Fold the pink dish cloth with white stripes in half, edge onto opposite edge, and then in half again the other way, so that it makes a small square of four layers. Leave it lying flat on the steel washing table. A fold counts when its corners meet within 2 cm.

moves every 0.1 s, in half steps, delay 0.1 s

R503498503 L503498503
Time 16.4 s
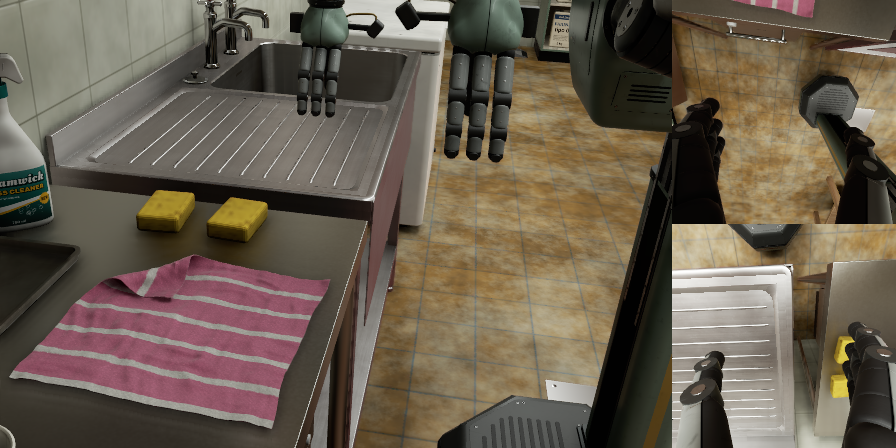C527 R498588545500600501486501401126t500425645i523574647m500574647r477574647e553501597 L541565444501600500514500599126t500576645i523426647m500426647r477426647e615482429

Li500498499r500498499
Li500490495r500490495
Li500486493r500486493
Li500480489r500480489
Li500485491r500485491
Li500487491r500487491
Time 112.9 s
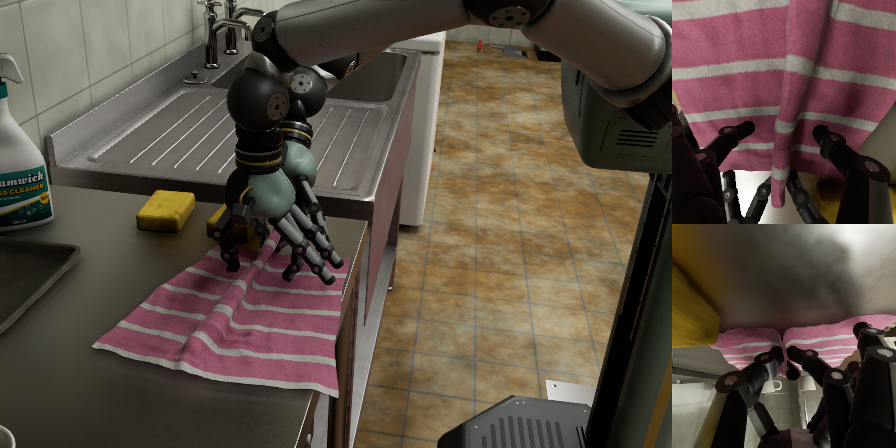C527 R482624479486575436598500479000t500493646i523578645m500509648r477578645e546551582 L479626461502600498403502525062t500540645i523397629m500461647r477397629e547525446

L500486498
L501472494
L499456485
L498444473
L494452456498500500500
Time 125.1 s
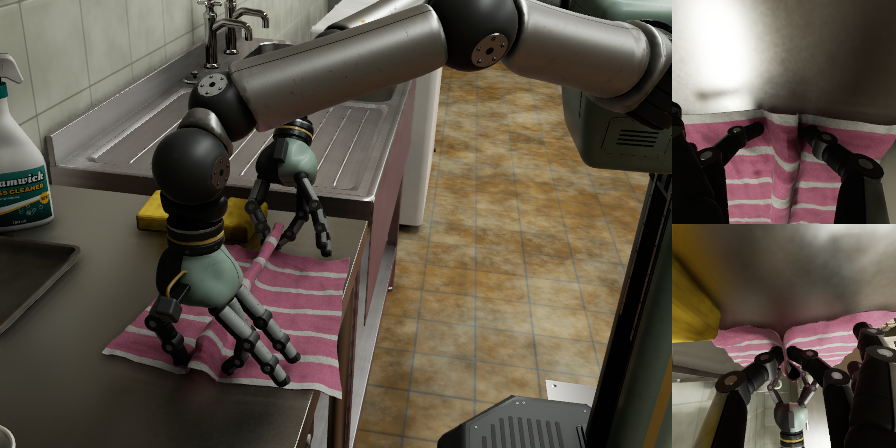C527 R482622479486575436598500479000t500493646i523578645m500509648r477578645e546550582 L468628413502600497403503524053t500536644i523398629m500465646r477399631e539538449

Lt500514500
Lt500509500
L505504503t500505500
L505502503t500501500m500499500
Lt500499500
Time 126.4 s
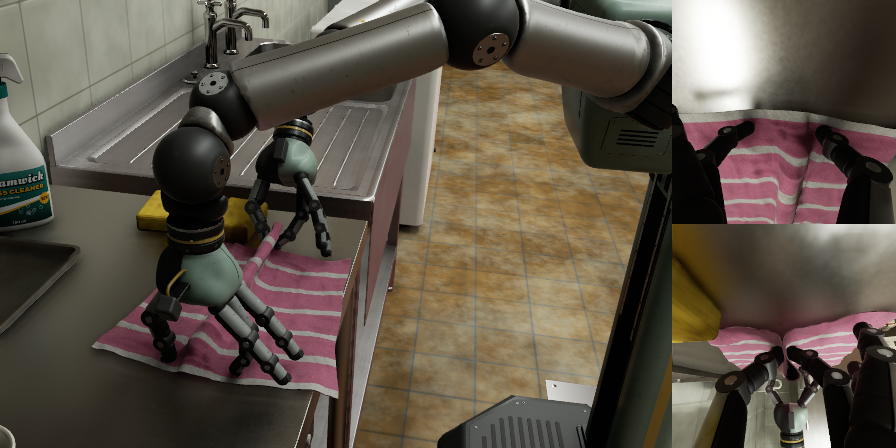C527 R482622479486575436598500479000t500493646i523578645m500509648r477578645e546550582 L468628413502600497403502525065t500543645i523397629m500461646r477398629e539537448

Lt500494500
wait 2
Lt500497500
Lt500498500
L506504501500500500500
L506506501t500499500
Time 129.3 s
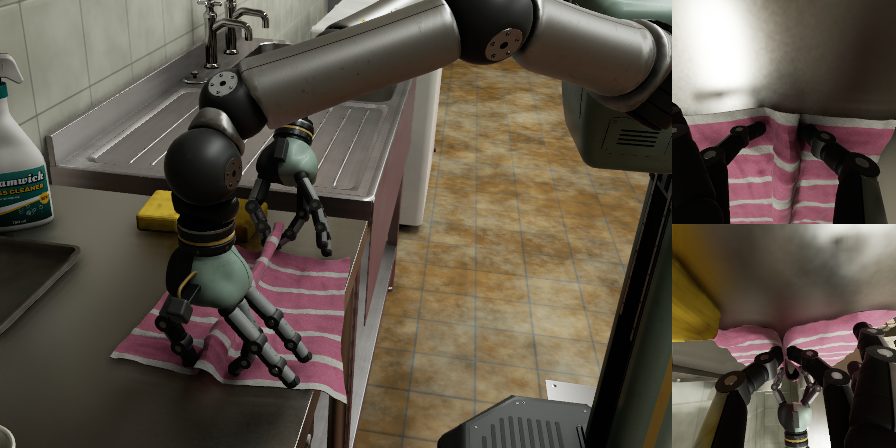C527 R482622479486575436598500479000t500493646i523578645m500509648r477578645e546550582 L470628413501600497403502525047t500532646i523398630m500468647r477398629e542535446

Lm500498500
Lt500506500m500499500
Lt500503500m500501500
Lt500499500
Lt500498500m500502500
Lt500496500m500503500
Lt500495500
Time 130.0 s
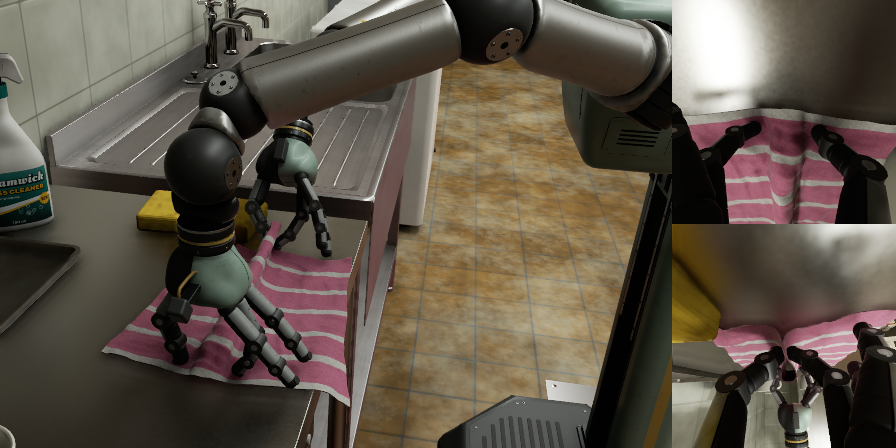C527 R482623479486575436598500479000t500493646i523578645m500509648r477578645e546551582 L470628413501600497403501525052t500538646i523398630m500469647r477398629e542535446

L506506501500500500500t500494500m500503500
Lt500493500
Lt500493499
Lt500493499
hold
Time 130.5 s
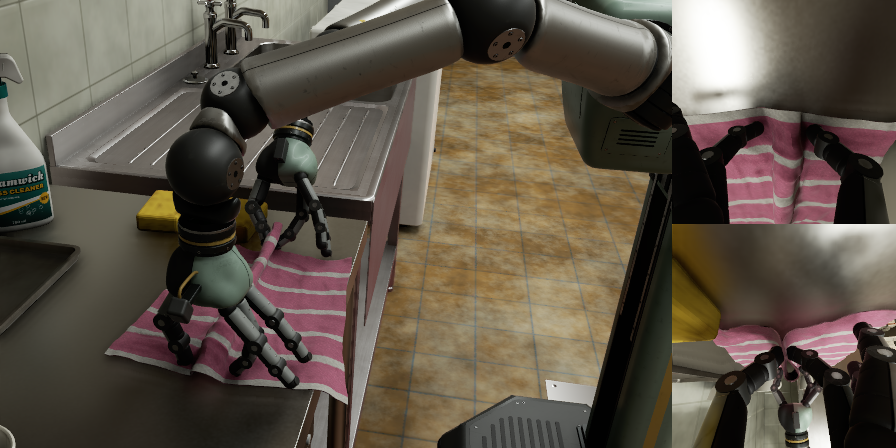C527 R482622479486575436598500479000t500493646i523578645m500509648r477578645e546550582 L470629413500600498403501525043t500532645i523398630m500471646r477398629e542535445

L504506501t500496499m500501500
Lt500497500
Lt500497500m500502500
Lt500496501m500504501
hold
L506506501t500496500m500504500
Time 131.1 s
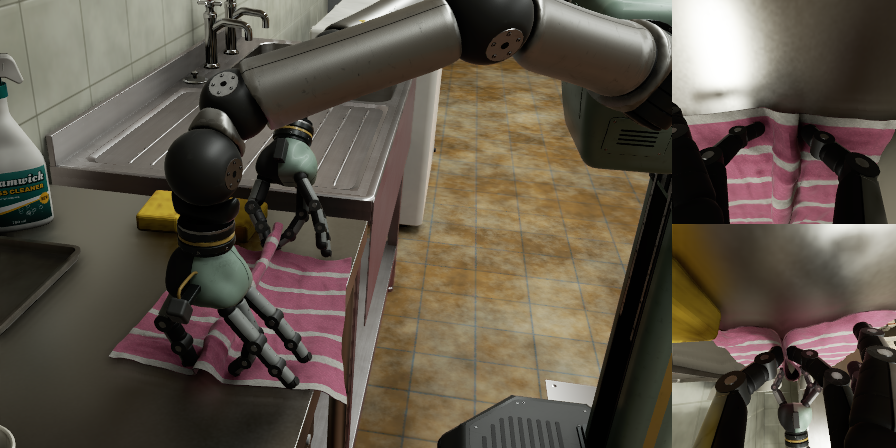C527 R482622479486575436598500479000t500493646i523578645m500509648r477578645e546550582 L470629413500600497403501525036t500527645i523398630m500473646r477398629e542535445

Lt500495500m500505500
Lt500495500
Lm500504500
Lt500496500m500504500
Lt500496501m500504501
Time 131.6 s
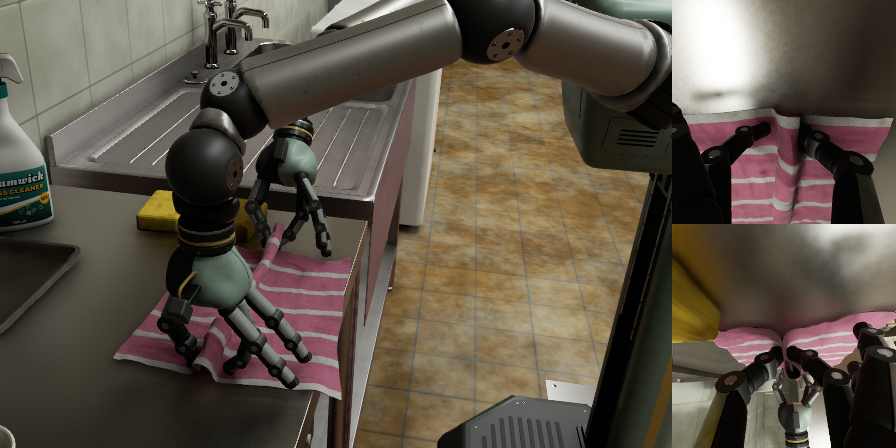C527 R482622479486575436598500479000t500493646i523578645m500509648r477578645e546550582 L470629413500600497403501525025t500522645i523398630m500479646r477398629e542535445

hold
Lt500496501m500504501
Lt500495500m500504500
Lt500495500m500505500
Lt500495500m500505500
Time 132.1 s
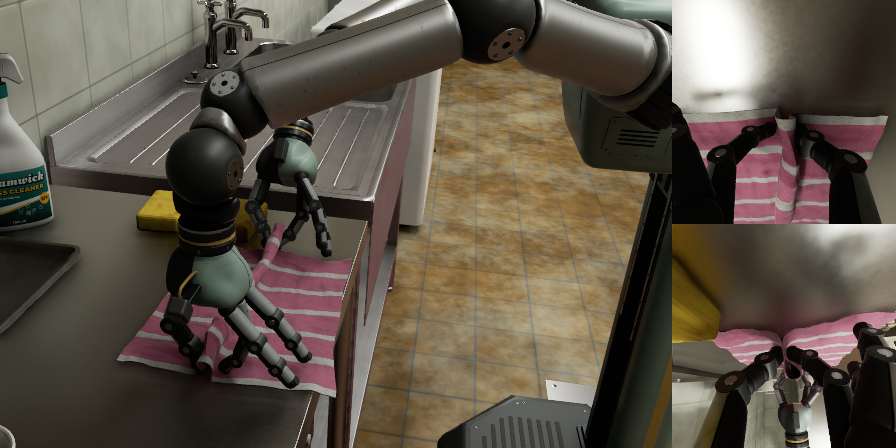C527 R482622479486575436598500479000t500493646i523578645m500509648r477578645e546550582 L470629413500600497403501525014t500516645i523398630m500485646r477398629e542535445

Lt500496500
Lt500496500m500504500
Lt500497501m500504501
Lt500497501
Lt500497501m500504501
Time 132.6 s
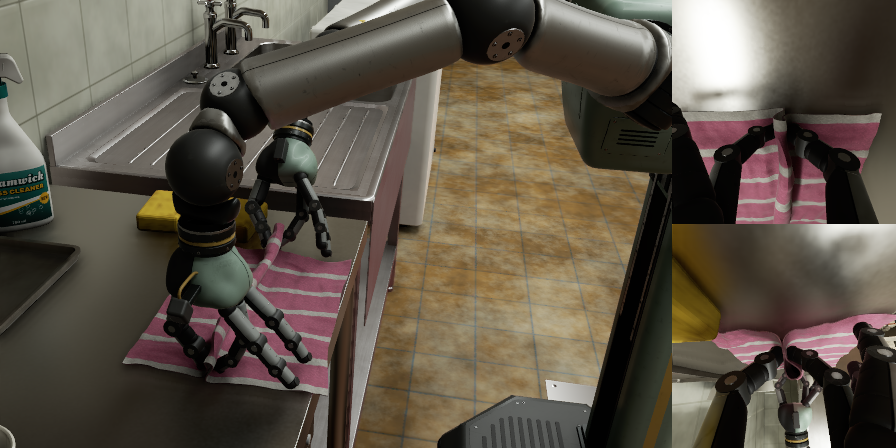C527 R482622479486575436598500479000t500493646i523578645m500509648r477578645e546550582 L470629413500600497403501525001t500510644i523398630m500491646r477398629e542535445

L504508501t500498500m500505500
Lm500503498
L504508501t500494497i500501500m500510495r500502502
Lt500490495i500504503m500516492r500504504
L506506501t500488495i500507506m500519492r500506505
Lt500489495i500506505r500506505
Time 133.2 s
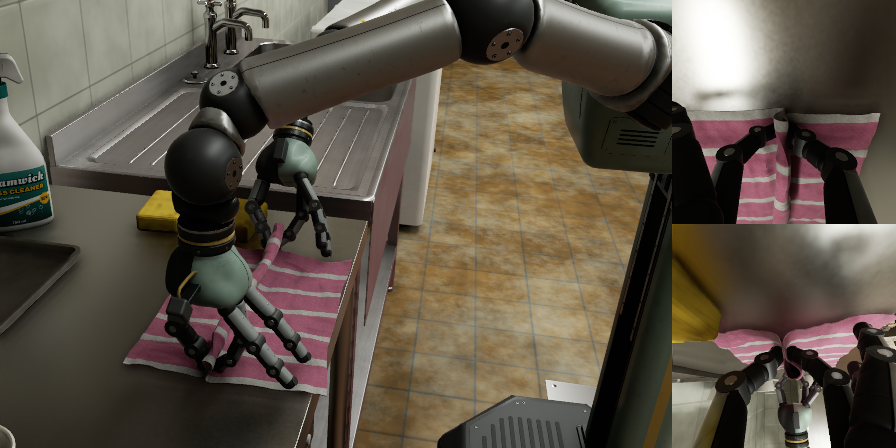C527 R482622479486575436598500479000t500493646i523578645m500509648r477578645e546551582 L470629413500600497403501525000t500509645i523402633m500491647r477399630e542535445

Li500504503r500506505
Li500504503r500506505
Lr500507505
Lr500506504
L504506501t500490495m500517492r500503502
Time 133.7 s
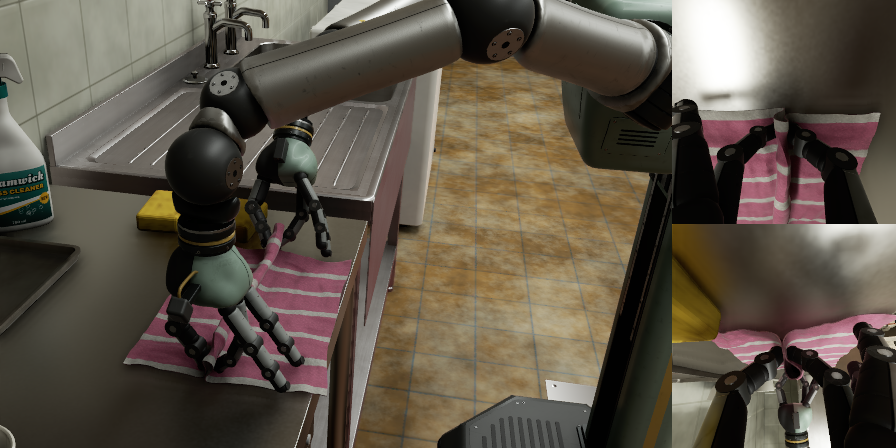C527 R482622479486575436598500479000t500493646i523578645m500509648r477578645e546550582 L470628413500600497403501525000t500509645i523410639m500492647r477409639e542535445

L502506500t500501499i500496497m500504497r500496497
L502506502t500518501i500492494m500485500r500490493
L500506502t500527500m500474500
L498504502t500530501m500471501r500491493
L499504504t500527500i500496496m500475500r500494495
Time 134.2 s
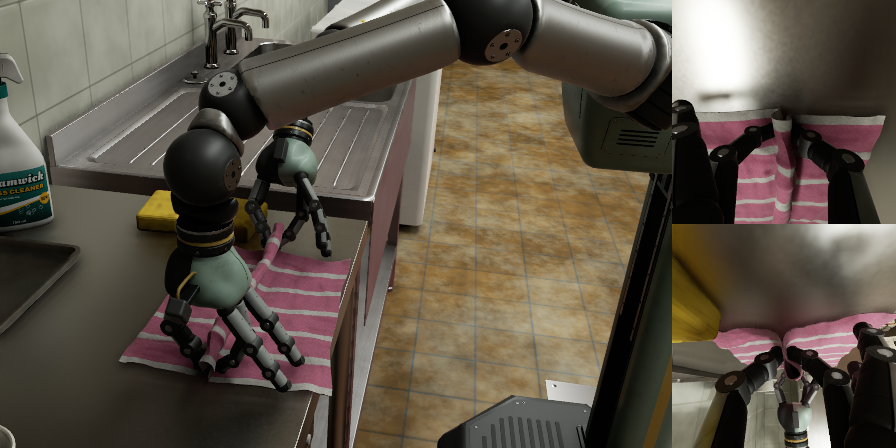C527 R482622479486575436598500479000t500493646i523578645m500509648r477578645e546550582 L470629413500600497403501525026t500522644i523404635m500478646r477402634e541536446

L499504504t500521499i500496496m500482499
L499504504t500515499m500487499
L500504502t500511499i500494495m500491500
L500502502t500490500i500495496m500514499r500501501
L500502502t500475496i500498499m500535492r500504503
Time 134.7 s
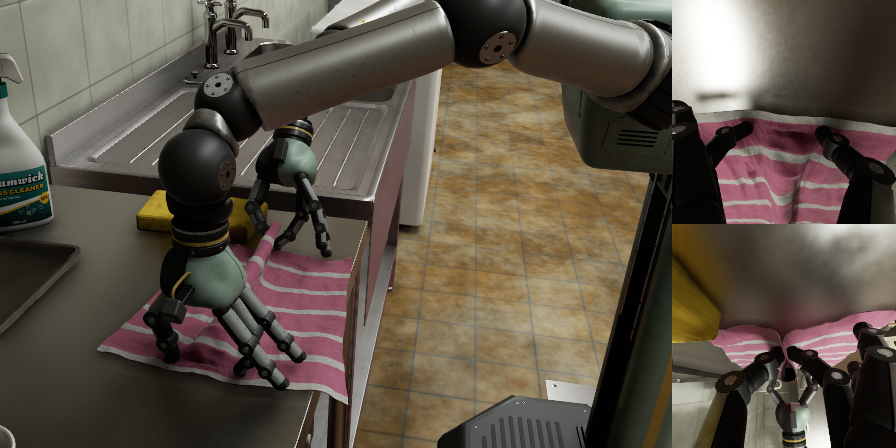C527 R482622479486575436598500479000t500493646i523578645m500509648r477578645e546550582 L468629413501600497403501524068t500545644i523402633m500459645r477398630e540537447

L497504503t500461490i500504503m500551481r500506505
Lt500499501i500503503m500494502r500503503
L499502504t500513504i500496496m500476508r500496496
Lt500524506
L502504502t500521504i500496496m500485503
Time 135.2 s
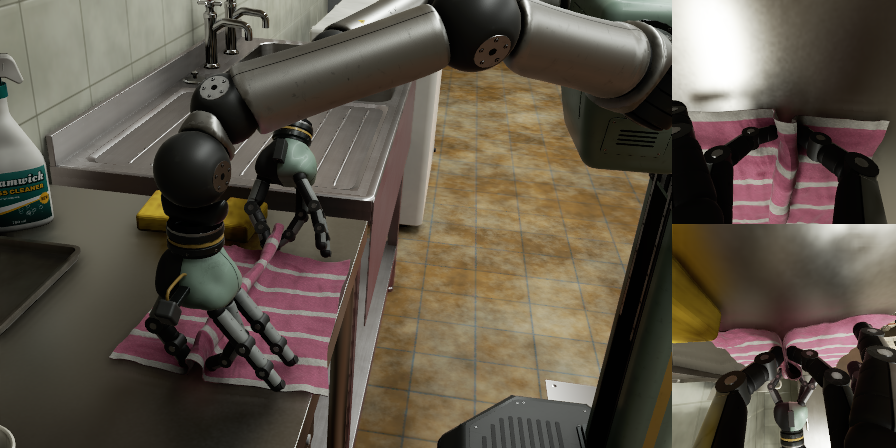C527 R482622479486575436598500479000t500493646i523578645m500509648r477578645e546550582 L467629413500600497403501524027t500524642i523402633m500479644r477401633e540537448

L500508502t500516502m500490501r500498498
L498508502m500492501
L500506502m500493501
L500506502t500504501m500494501r500498498
Lt500503501
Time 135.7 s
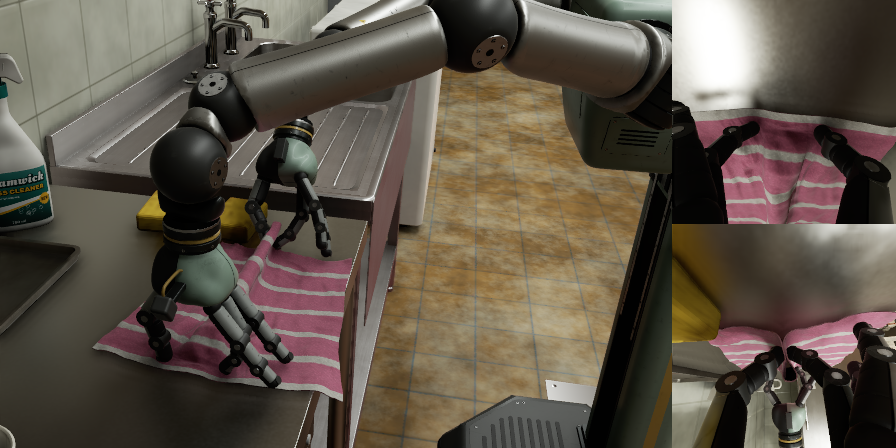C527 R482622479486575436598500479000t500493646i523578645m500509648r477578645e546551582 L466629414500600498403501524058t500542645i523402633m500466646r477403634e539538449

L502506502t500502501
Lt500502500m500494501
Lt500501500
Lt500501500
L506502501t500501500
L508490500499500496500t500500501
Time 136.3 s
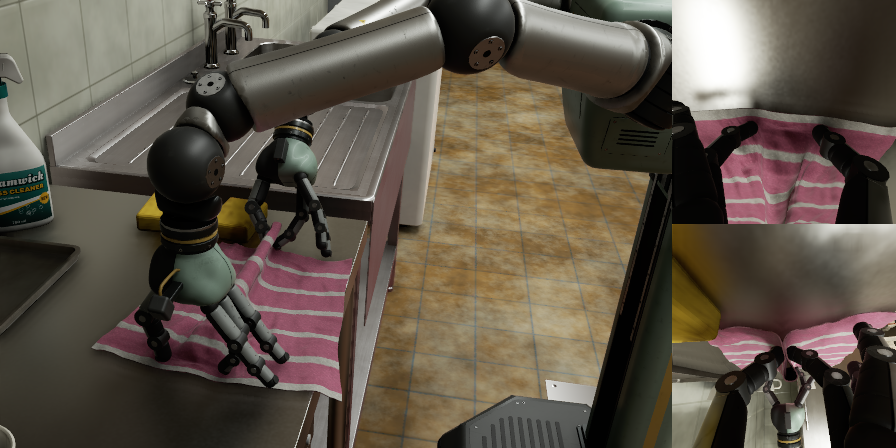C527 R482622479486575436598500479000t500493646i523578645m500509648r477578645e546551582 L465628414500600497403501525058t500540645i523402633m500464646r477404635e538539449

L515480499499498496500t500499500m500496501
L520480500t500497499m500501500
L525486499t500497499m500504499
L516492500t500497499
L508496502m500503500
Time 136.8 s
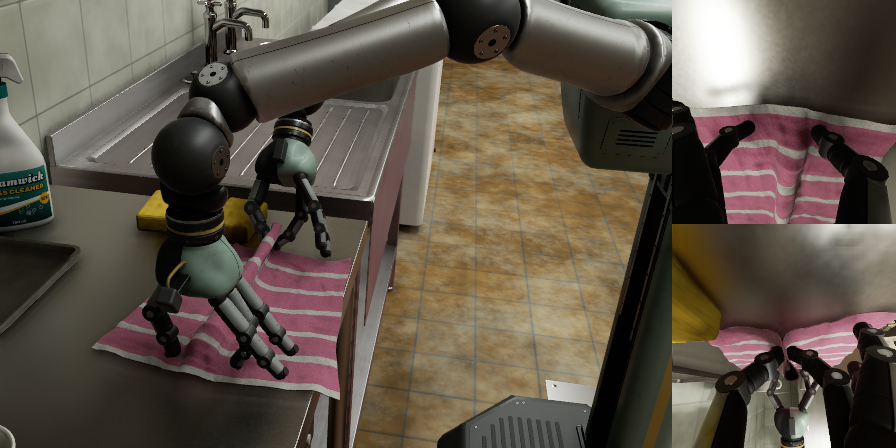C527 R482622479486575436598500479000t500493646i523578645m500509648r477578645e546550582 L469626413502600497403503524058t500538645i523402633m500463647r477404635e541534448

L503498503500500498500t500499500
hold
hold
hold
L506504501
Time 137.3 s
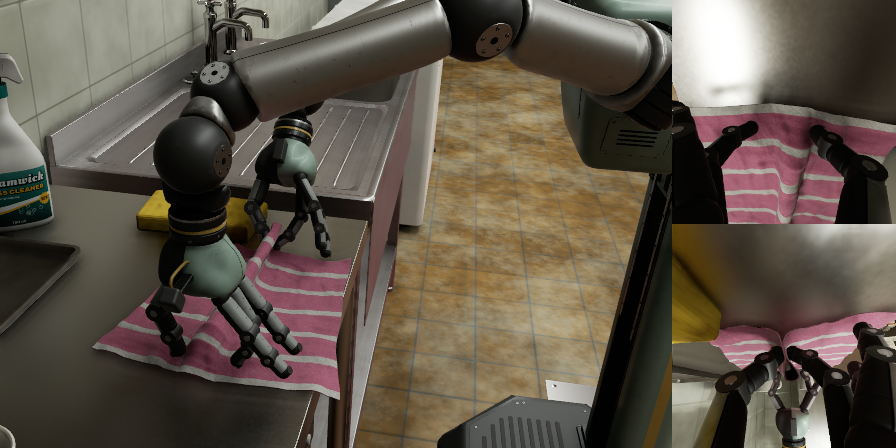C527 R482623479486575436598500479000t500493646i523578645m500509648r477578645e546550582 L469626413503600498403503524054t500537645i523402633m500465647r477404635e540535449

L506516501
L506522501
L503516503500500502500
L504512501
L506510501
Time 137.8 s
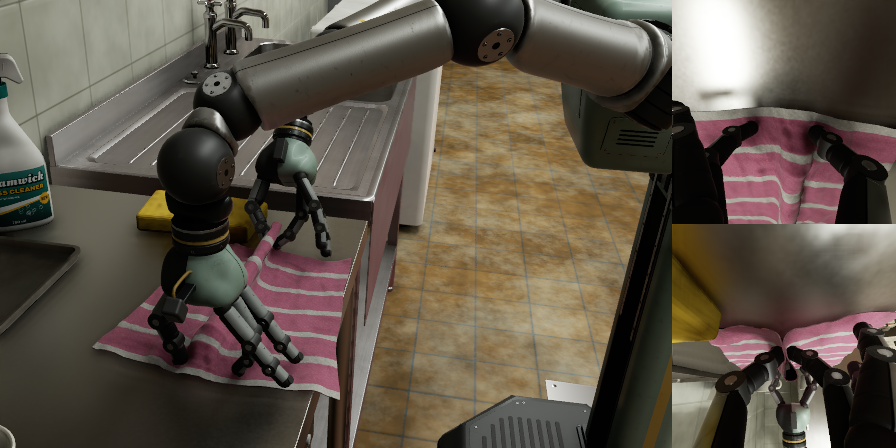C527 R482622479486575436598500479000t500493646i523578645m500509648r477578645e546550582 L469629413502600497403502524054t500536644i523402633m500465647r477404635e541536447

L504508501
hold
hold
L506508501t500502501m500501500
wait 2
Lt500498500m500503500r500493494
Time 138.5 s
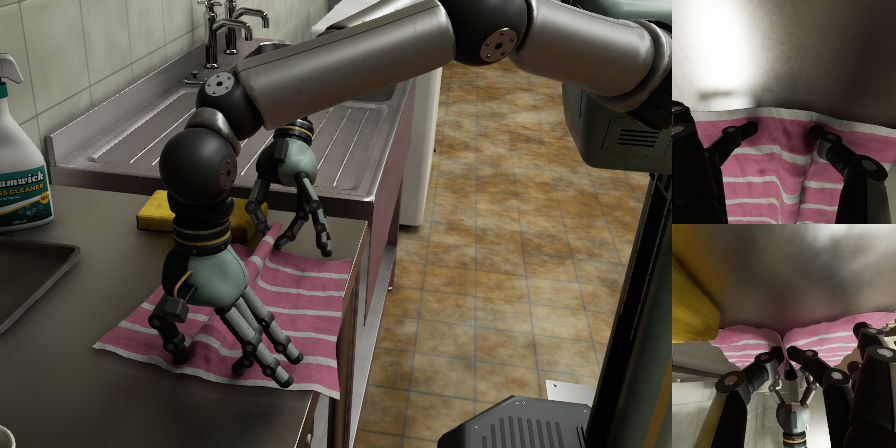C527 R482622479486575436598500479000t500493646i523578645m500509648r477578645e546551582 L469629413501600497403502524053t500536645i523402633m500465646r477404635e541536447

Lt500496500m500505500
L506506501
L506506501t500496500m500505500
Lt500496500m500504500
Lt500496500m500504500
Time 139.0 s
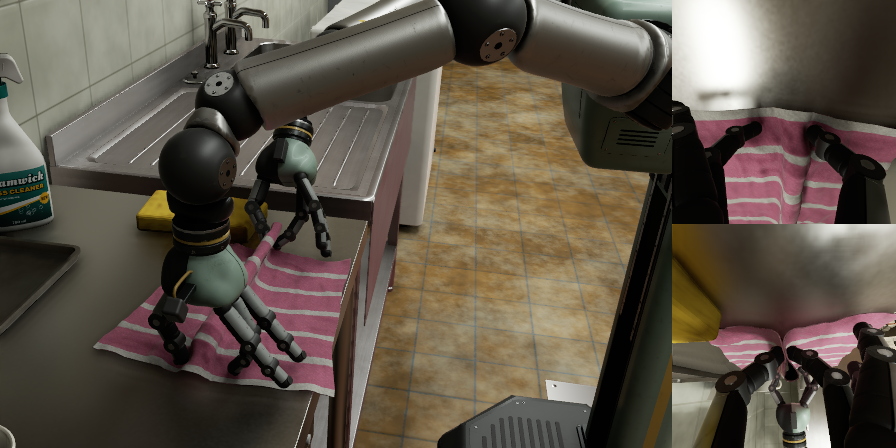C527 R482623479486575436598500479000t500493646i523578645m500509648r477578645e546551582 L469629413501600497403502524046t500533644i523402633m500469646r477400631e541536447

Lt500496501m500504501
Lt500496501m500504501
Lt500496500m500504500
Lt500495500m500505500
Lt500495500m500505500
Lm500505500
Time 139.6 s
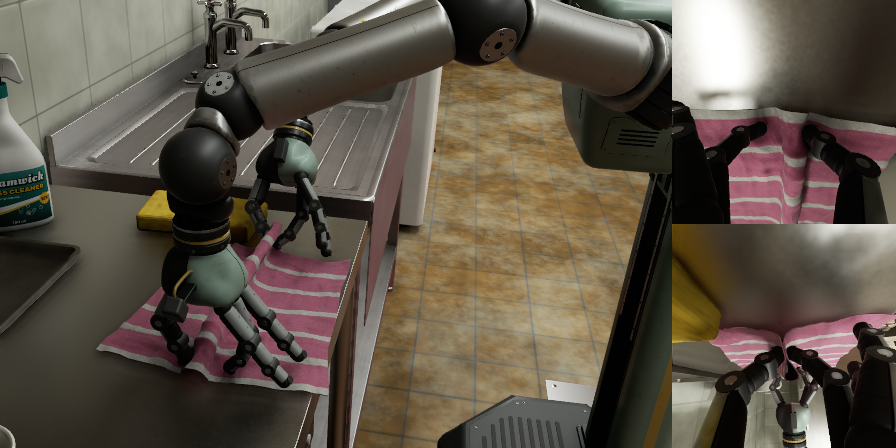C527 R482622479486575436598500479000t500493646i523578645m500509648r477578645e546550582 L469629413501600497403502524035t500528645i523402633m500475646r477399631e541536447

Lt500496500m500505500
Lt500496500m500505500
Lm500504500
Lt500496500m500504500
Lm500504501
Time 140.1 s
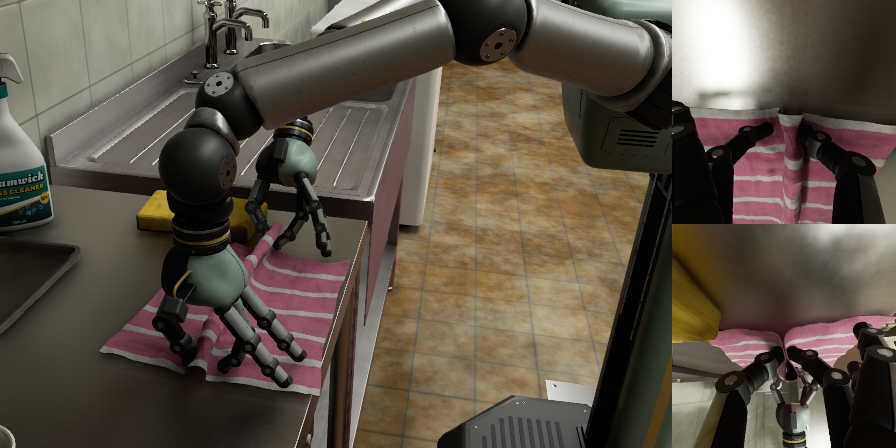C527 R482622479486575436598500479000t500493646i523578645m500509648r477578645e546550582 L469629413501600497403502524023t500523644i523402633m500482646r477399631e541536447

Lt500497501m500504501
Lt500497501m500504501
Lt500497501m500505500
Lt500496500m500505500
Lt500496500m500505500
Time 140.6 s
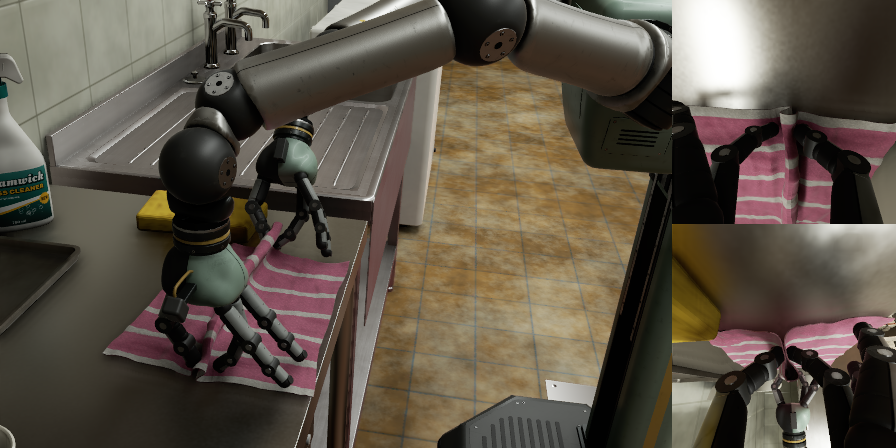C527 R482622479486575436598500479000t500493646i523578645m500509648r477578645e546550582 L469628413501600497403502524012t500519645i523402633m500489647r477399631e541536447

Lt500496500m500505500
Lm500505500
Lt500497501m500504501
Lt500497501m500504501
Lt500497501m500504500
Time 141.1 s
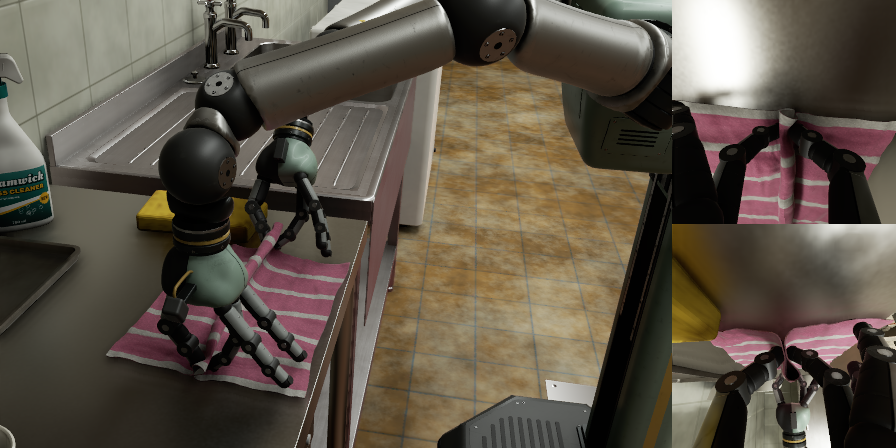C527 R482622479486575436598500479000t500493646i523578645m500509648r477578645e546550582 L469629413502600497403502524001t500514644i523402633m500495647r477399631e541536447

Lt500496500m500502500
Lt500497499m500505498
L506506501t500493497i500497498m500511495r500501500
Lt500490495i500501501m500517491r500504503
Lt500489495i500504503m500518490r500506505
Li500507506m500518491r500505504
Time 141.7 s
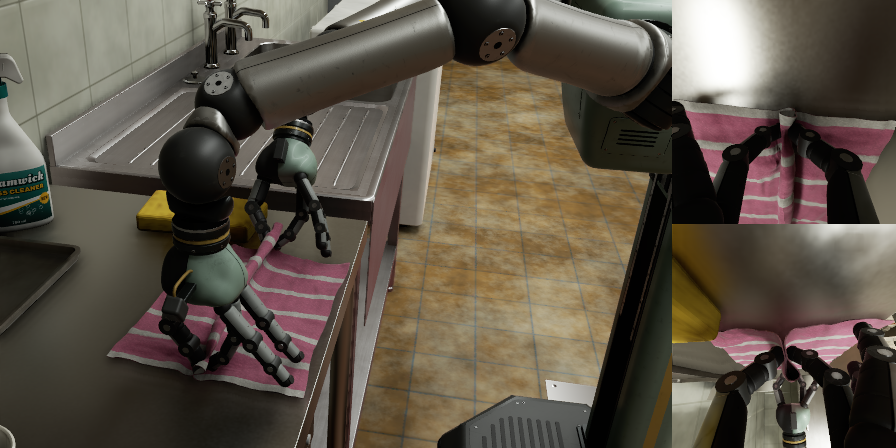C527 R482623479486575436598500479000t500493646i523578645m500509648r477578645e546551582 L469628413502600497403502524000t500513645i523402634m500496647r477406636e541536447

Li500507505r500504503
Li500506504
Lr500503502
hold
R502496500 L506500499
